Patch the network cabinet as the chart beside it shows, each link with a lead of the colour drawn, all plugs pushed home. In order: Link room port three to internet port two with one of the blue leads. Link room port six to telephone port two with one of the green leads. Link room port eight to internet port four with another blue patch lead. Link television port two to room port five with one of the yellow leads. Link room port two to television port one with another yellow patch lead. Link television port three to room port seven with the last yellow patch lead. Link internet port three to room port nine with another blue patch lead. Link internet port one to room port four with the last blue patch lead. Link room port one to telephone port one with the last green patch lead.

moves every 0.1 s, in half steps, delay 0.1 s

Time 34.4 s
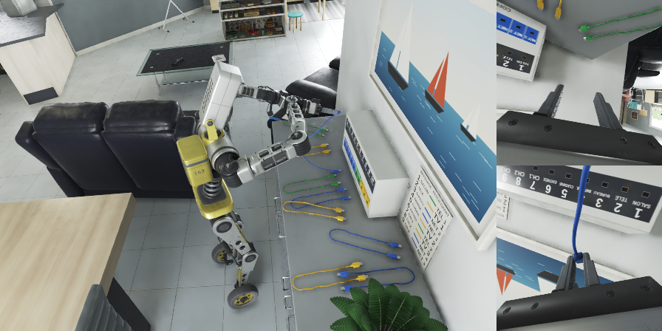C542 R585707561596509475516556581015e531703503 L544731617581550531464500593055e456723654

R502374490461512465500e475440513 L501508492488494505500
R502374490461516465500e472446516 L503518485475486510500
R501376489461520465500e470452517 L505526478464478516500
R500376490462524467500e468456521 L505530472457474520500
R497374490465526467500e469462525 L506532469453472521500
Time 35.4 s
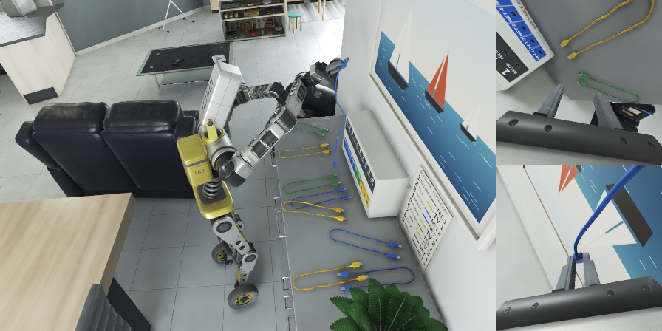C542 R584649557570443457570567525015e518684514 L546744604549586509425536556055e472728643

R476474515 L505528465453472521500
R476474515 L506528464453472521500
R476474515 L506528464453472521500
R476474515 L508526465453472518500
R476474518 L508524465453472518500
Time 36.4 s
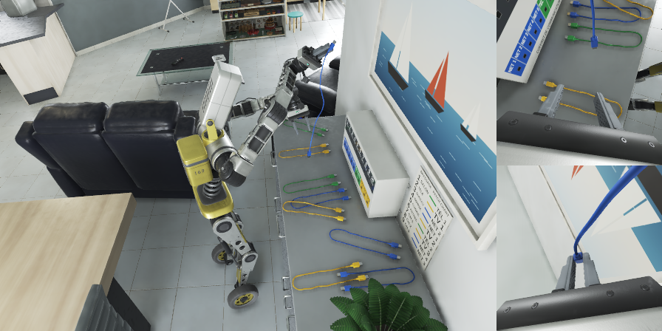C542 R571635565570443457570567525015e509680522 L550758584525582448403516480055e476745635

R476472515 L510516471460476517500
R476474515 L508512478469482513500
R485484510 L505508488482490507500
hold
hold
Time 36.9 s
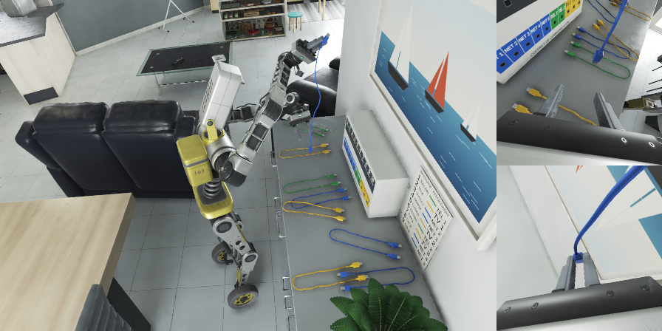C542 R566630568570443457570567525015e505680526 L552761579525571434407499464055e475751634

hold
hold
hold
hold
hold
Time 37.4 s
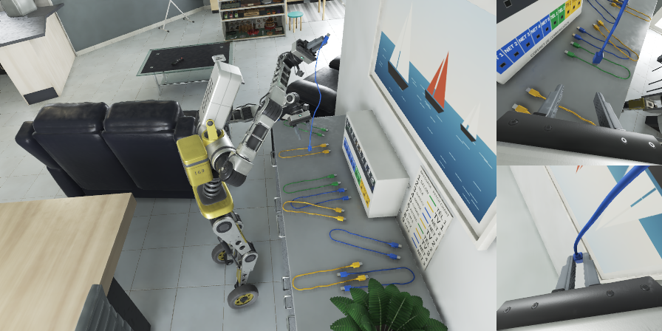C542 R567630568570443457570567525015e505680525 L552761579525571434407500465055e475751634

hold
hold
hold
hold
hold
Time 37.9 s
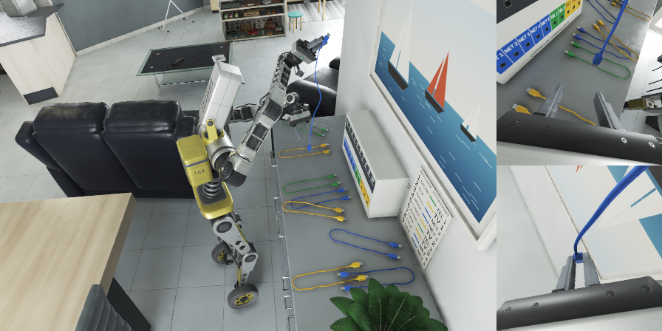C542 R567630568570443457570567525015e505680525 L552761579525571434406500465055e475751634

hold
hold
hold
hold
L496500470497496500485
L494500440496492501500
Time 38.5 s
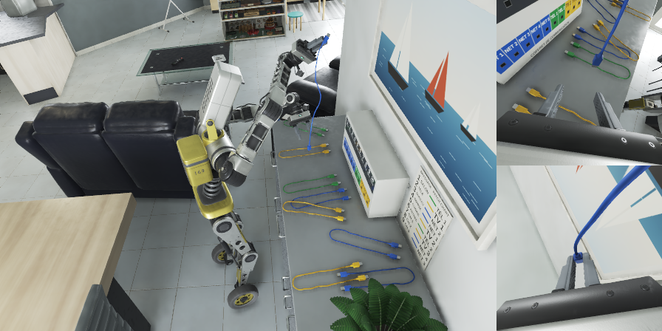C542 R567630568570443457570567525015e505680525 L552761579525571434407500464055e475752633

L494500427494490502500
L496500433494490502500
L501500445496492501500
L507500458497496500500
L510498468
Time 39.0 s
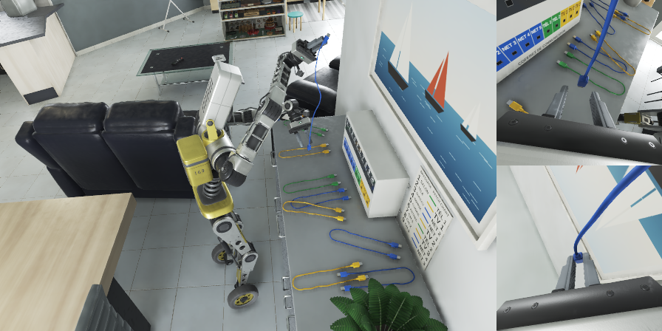C542 R567630568570443457570567525015e505680525 L551761562530568433410497457040e477755628

L511498475
L506498485
hold
hold
L500500500500500500460
hold
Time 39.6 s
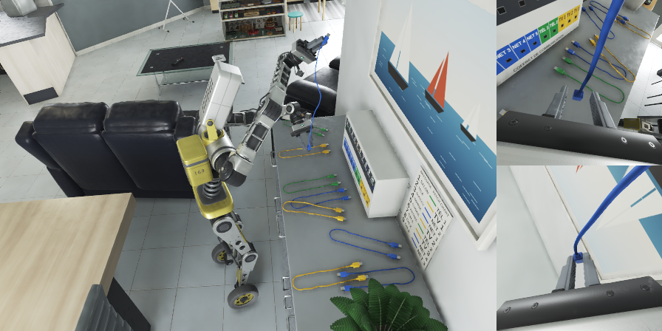C542 R567630568570443457570567525015e505680525 L553760558530568433410497457040e479754626

hold
hold
hold
hold
R503490487508492509500 L501500504511510494500
R504478473515484519500 L504498507520520486500
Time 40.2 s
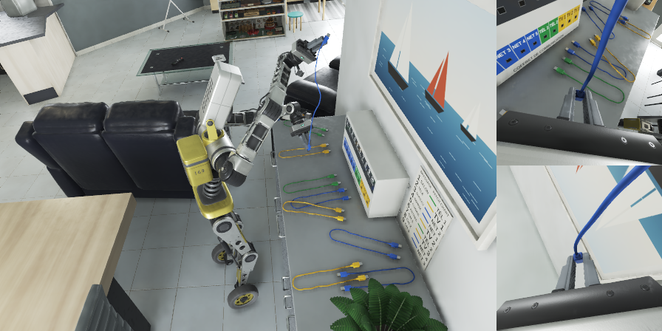C542 R567629567572445458568568528015e505679524 L553760558529569434409500459015e480754626

R504466458524478529500e488458458 L505494509530530480500
R505464452529474535500e484456459 L506492511536536478500
R506460451533474537500 L507492515539538475500
R506462451535476536500 L507494515541538474500
R502472449536478535500 L507498515541538474500
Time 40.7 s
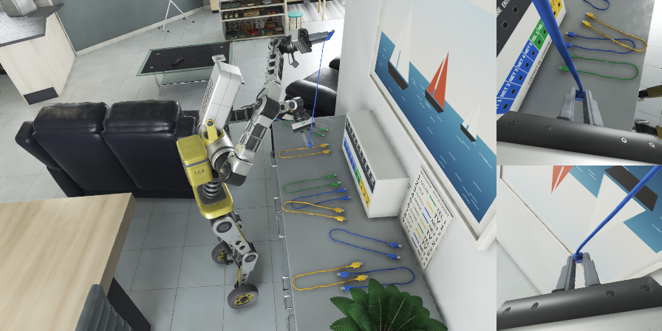C542 R568621556592483466536572560015e501669516 L555757561527581449404528494015e485744624

R500488450536482535500 L507504515541538477500
R501526455531486529500 L507508515542536478500
R502564465523492522500 L508510516540534480500
R504590468521496519500e558512416 L510504515539536478500
R504606473519496520500 L511494514538538477500
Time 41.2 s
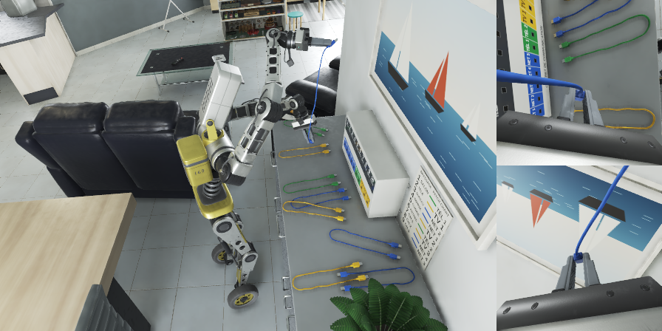C542 R568630545596514477511558581015e507667501 L557757565532590470417542538015e488736623

R499612477519496520500 L510488515538538474500
R499610477521498519500e547532438 L510488512538540474500
R501610476520498517500e529522435 L513488513539540475500
R500608474518498519500e516514432 L513486513539538475500e498472510
R500608474518500519500e508510434 L511486514538538474500
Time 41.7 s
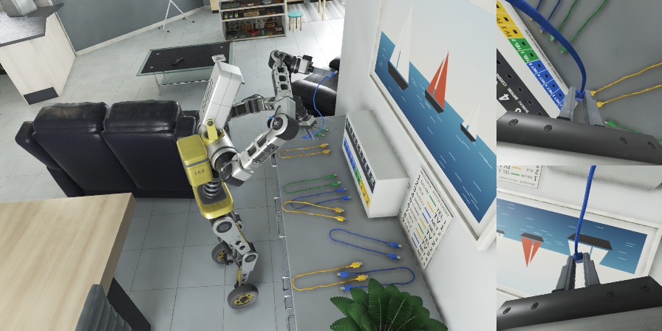C542 R568659538593533484501543590015e518674483 L560753568546588488448537577015e488729624

R499606477518500519500e502506436 L511484514540538473500
R498606478518500519500e497506440 L513488513539538475500
R498606476518502519500e504518445 L515488511539538475500
R500606474520502517500e516534450 L525502511538538477500
R499606477518502516500e521544454 L538522508535536476500
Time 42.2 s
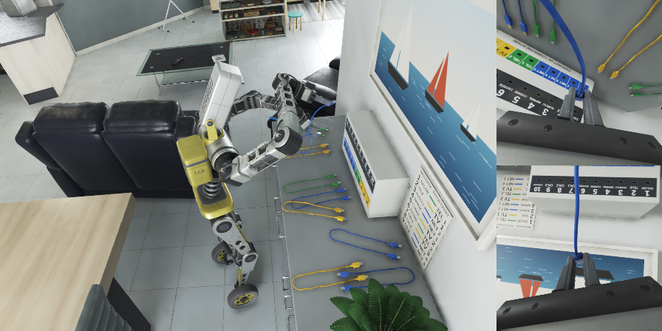C542 R568688532587549490496527596015e519679467 L564751572563577499487512598015e486725627

R500606474516502516500e521548457 L546546506526526484500
R500604474516504516500e518548459 L551562505514514491500
R498604476516504516500e517550460 L551568502505506496500
R498604476516504516500e512550461 L547568500
R498604476516504516500e508550460 L544564500
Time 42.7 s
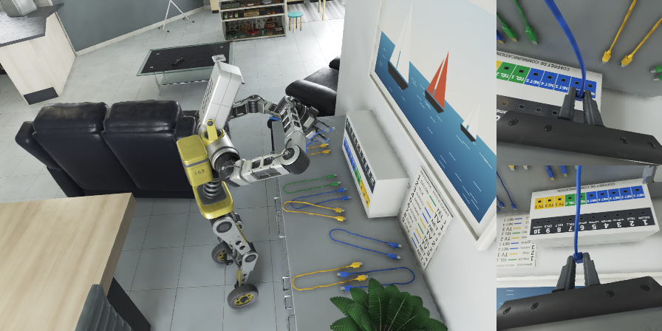C542 R567716525579562495497512599015e524692456 L577766573569572500501500600015e488732623

R498602476516504516500 L543562498
R498592478511504514500 L539558497
R499574483509504511500 L536552496
R498546488506502508500 L532542497
L524534498
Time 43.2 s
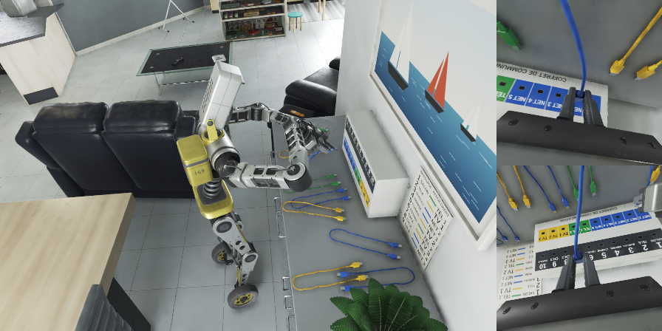C542 R566737520571570500499501600015e525703448 L588781572569572499500500600015e491739614

L514520499
L504508499
hold
R500500500
L500500500
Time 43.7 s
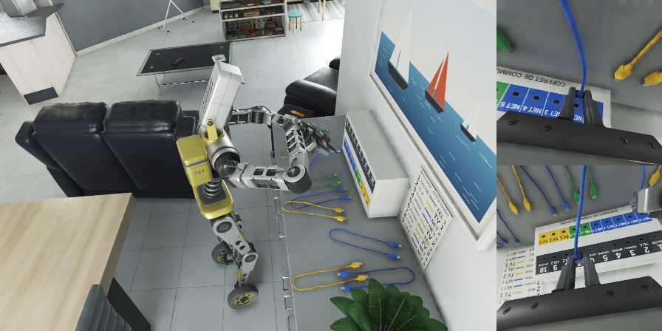C542 R566738520571570500499501600015e524703448 L590784572570572499501500600015e491740612

hold
L511496504
L526490507499498498500
L532488504
L530494501
L523498499
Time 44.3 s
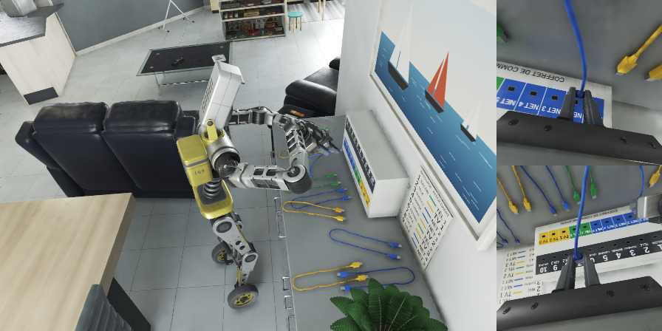C542 R566738520571570500499501600015e524703448 L595782573570572500500501600015e493739607

L517500502502500499500
L514500501
L513500500
L512500498
L513500500
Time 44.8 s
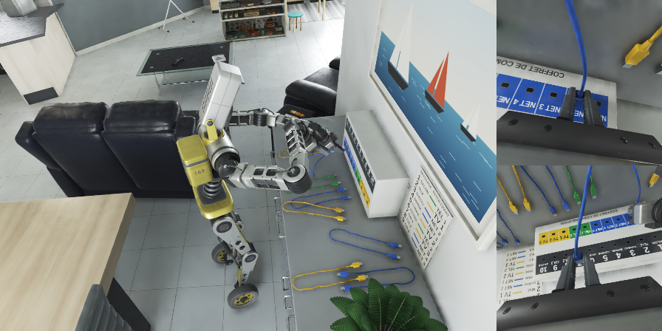C542 R566738520571570500499501600015e524703448 L599782573570571500500500600015e495739602

L518498500
L524500501
L527500501
L528502503
L525502502
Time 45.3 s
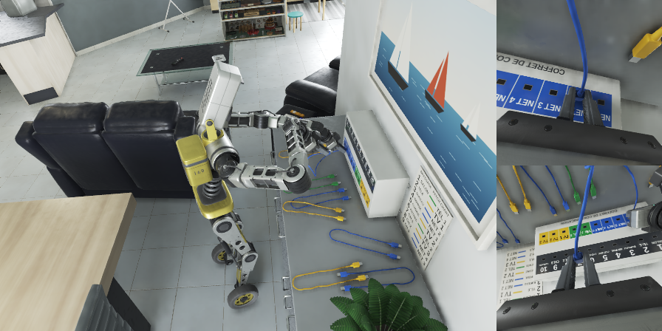C542 R566737520571570500499501600015e524703448 L602782573569572500500500600015e496737592

L527502504
hold
hold
L521498503
L510498502
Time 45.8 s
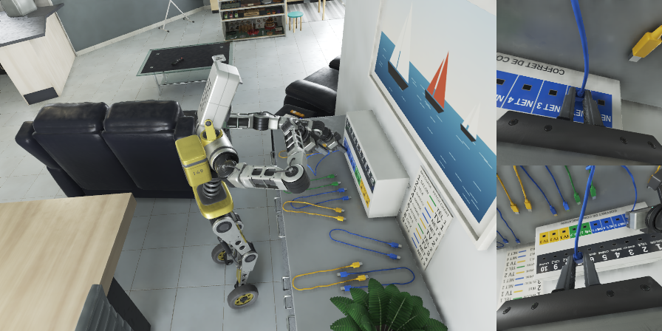C542 R565737520571570500499501600015e524703448 L602782573568573500499500600015e496736590

L501500502
L496500501e497498537
L496500501e498498520
hold
R498498501 L494498502
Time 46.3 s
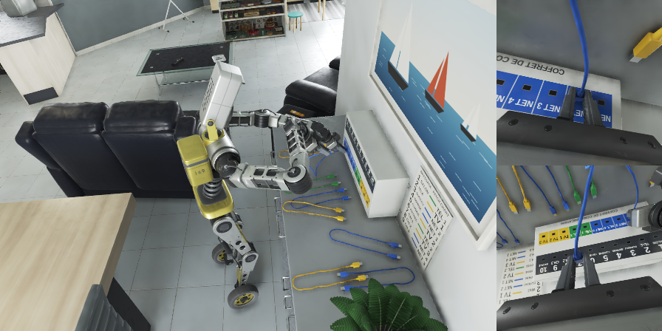C542 R567738519571571500499501600015e525703448 L602782573570571500500500600015e496737597

hold
hold
L504500499
L511500501
L508500501
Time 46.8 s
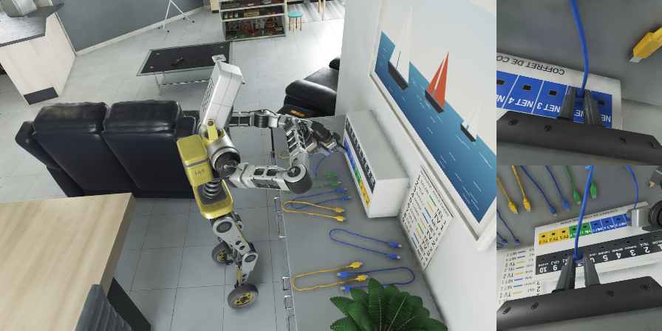C542 R566737520571570500499501600015e524703448 L602782573570571500500500600015e496737594

R504504499 L503500500500500497515
L501500502
hold
hold
L497498500
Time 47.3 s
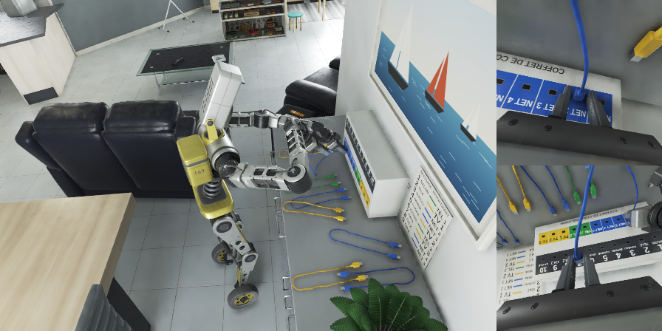C542 R566738520571570500499501600015e524703448 L603782573571571500500500600030e496737596

L490488500
L478474502
L467456501
L459444500
L453430500
